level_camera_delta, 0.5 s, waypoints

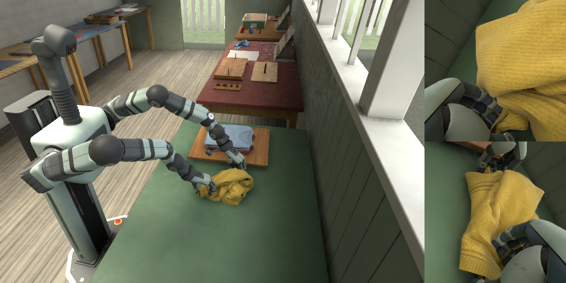R -51 791 770, 2 100 0, 99 -2 13, 42, tips 13 14 104, 17 70 105, 4 68 105, -10 64 102. L 90 794 889, 2 100 -1, -88 2 47, 24, tips 13 -21 105, 18 -59 106, 4 -55 106, -10 -54 102. Base. Camera 1610, -1 58 82, 100 2 0

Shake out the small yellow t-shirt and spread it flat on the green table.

R498504500500500501487t500506500i500493500m500491500r500490500 L499504500500498501481t499491500i500511500m500511499r500509500 B500500500
